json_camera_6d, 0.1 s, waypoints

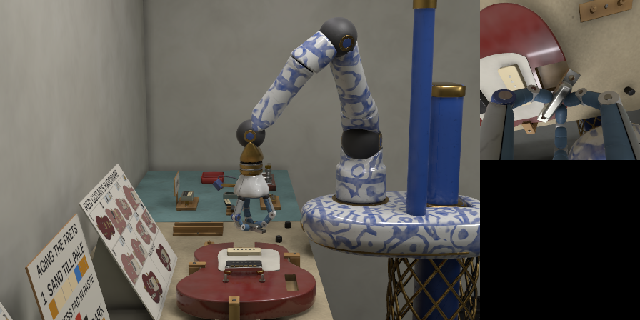R 31 180 1779, 1 98 20, 68 -15 71, 16, tips 0 -21 132, 11 8 131, -10 8 131. Base. Camera 600, -1 -98 -19
{"arm": {"position": [0.031, 0.180, 1.779], "rotation": [-0.729, -0.125, 0.673, 0.684, -0.153, 0.713], "gripper": 0.016, "thumb": [0.000, -0.021, 0.132], "index": [0.011, 0.008, 0.131], "middle": [-0.010, 0.008, 0.131]}, "base": [0.000, 0.000, 0.000]}

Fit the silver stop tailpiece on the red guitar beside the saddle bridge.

{"arm": {"position": [0.028, 0.186, 1.749], "rotation": [-0.786, -0.108, 0.609, 0.618, -0.159, 0.770], "gripper": 0.001, "thumb": [0.000, -0.016, 0.130], "index": [0.008, 0.004, 0.128], "middle": [-0.009, 0.004, 0.129]}, "base": [0.000, 0.001, 0.001]}
